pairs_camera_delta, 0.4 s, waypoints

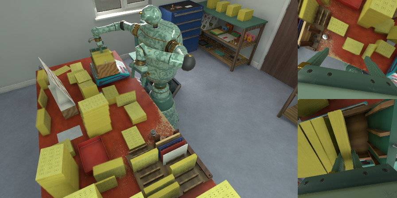R -491 -489 1887, 12 78 62, -40 -53 75, 24. L -75 -127 1234, -15 82 56, -62 -52 59, 110. Base. Camera 1156, -4 -73 -68

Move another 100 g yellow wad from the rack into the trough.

R: position x=+0 y=+9 z=+5 rotation rx=-0.4 ry=-0.1 rz=+0.1 grip=+15 | L: position x=+0 y=+0 z=+0 | base forward=+1 left=+0 turn_left=+0.0
